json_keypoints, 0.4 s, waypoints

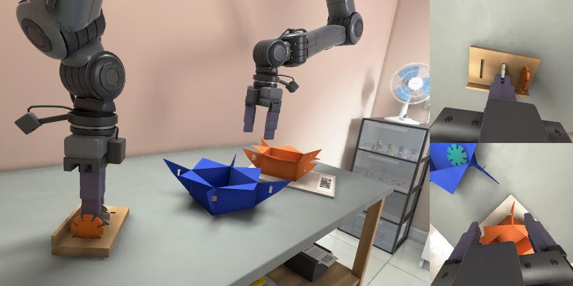R 116 -138 143, 0 0 -100, 70 -72 0, 80. L 339 263 49, 0 0 -100, -31 95 0, 3. Base. Camera 69 624 270, 21 -95 -23, -97 -24 11
{"right": {"points": [116.0, -138.4, 262.7, 81.2, -102.5, 142.6, 151.0, -174.4, 142.7]}, "left": {"points": [339.1, 263.5, 169.2, 335.3, 274.6, 49.2, 342.5, 252.3, 49.2]}, "base": [0.0, 0.0, 0.000]}

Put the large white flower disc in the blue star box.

{"right": {"points": [115.9, -138.5, 262.8, 81.1, -102.6, 142.7, 150.9, -174.5, 142.8]}, "left": {"points": [336.7, 262.0, 218.2, 334.3, 270.9, 98.1, 340.7, 251.5, 98.3]}, "base": [0.0, -0.1, 0.000]}
